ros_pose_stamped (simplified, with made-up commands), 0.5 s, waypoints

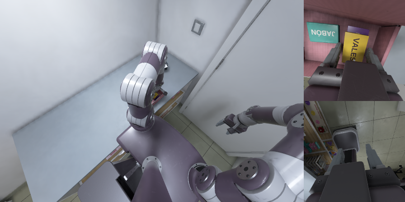R 397 -183 139, -10 0 -100, -1 -100 0, 60. L 310 353 40, 0 21 -98, 100 0 0, 69. Base. Camera -13 45 787, 32 31 -89, 70 -71 0
right_pose: {position: {x: 0.3968, y: -0.1826, z: 0.1386}, orientation: {x: -0.999, y: 0.005, z: 0.049, w: 0.002}}
right_gripper: {position: 0.0601}
left_pose: {position: {x: 0.3098, y: 0.3532, z: 0.0398}, orientation: {x: -0.704, y: -0.703, z: -0.076, w: 0.075}}
left_gripper: {position: 0.0693}
base: {forward: 0.0000, left: 0.0000, turn_left: 0.000}

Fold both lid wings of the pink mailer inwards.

right_pose: {position: {x: 0.3966, y: -0.1827, z: 0.1388}, orientation: {x: -0.999, y: 0.005, z: 0.049, w: 0.002}}
left_pose: {position: {x: 0.3297, y: 0.3128, z: 0.1213}, orientation: {x: -0.815, y: -0.574, z: -0.051, w: 0.060}}
left_gripper: {position: 0.0663}
